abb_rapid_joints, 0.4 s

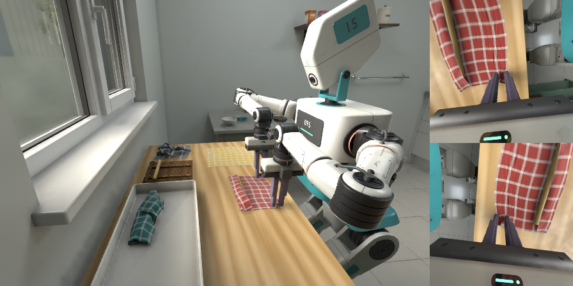R joints 103 30 -95 129 -81 80 7, 300 -59 14, 0 8 -100, 100 1 0, 18. L joints 89 49 -81 138 -84 91 0, 295 142 14, 1 -9 -100, -100 -2 -1, 17. Torso joints 213. Base. Camera 561 803 485, -7 -94 -34, -100 8 -1
T_ROB_R: MoveAbsJ [103.0,30.0,-94.8,129.0,-80.9,79.7,7.3], vmax, fine, tool0;
T_ROB_R: g_MoveTo 17.6;
T_ROB_L: MoveAbsJ [89.2,49.0,-80.8,137.6,-84.3,91.2,-0.3], vmax, fine, tool0;
T_ROB_L: g_MoveTo 17.2;
Set_torso [212.6];
Set_base [0.0,0.0,0.0];

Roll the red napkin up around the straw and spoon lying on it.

T_ROB_R: MoveAbsJ [102.6,30.0,-95.1,128.5,-81.4,79.6,6.8], vmax, fine, tool0;
T_ROB_R: g_MoveTo 9.9;
T_ROB_L: MoveAbsJ [88.8,49.0,-81.1,137.1,-84.9,91.0,-0.8], vmax, fine, tool0;
T_ROB_L: g_MoveTo 10.5;
